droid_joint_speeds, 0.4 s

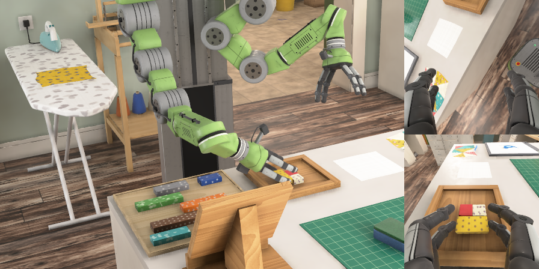R joints -10 40 6 53 96 -118 46, 595 104 48, -15 81 -57, 98 19 0, 60, tips 18 -38 146, 18 38 146, -18 39 146, -18 -38 146. L joints 65 -56 90 95 104 -162 60, 302 398 129, 47 -9 -88, -74 -59 -33, 126, tips 18 74 147, 18 -74 147, -18 -74 147, -18 74 147. Torso joints 714. Base. Camera 2163 -430 857, -90 18 -39, 22 97 -6

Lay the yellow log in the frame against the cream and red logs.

[-0.01, 0.01, -0.02, -0.02, -0.03, 0.04, -0.05, 0.52, 0.000, 0.000, 0.000, 0.000, 0.000, 0.000, 0.000, -0.003, -0.002, 0.000, 0.000, 0.000, 0.00, 0.00, 0.00, 0.00, 0.00, 0.00, 0.00, 0.00, 0.000, 0.000, 0.000, 0.000, 0.000, 0.000, 0.000, 0.000, 0.000, 0.000, 0.000, 0.000, 0.000, 0.000, 0.000, 0.000]
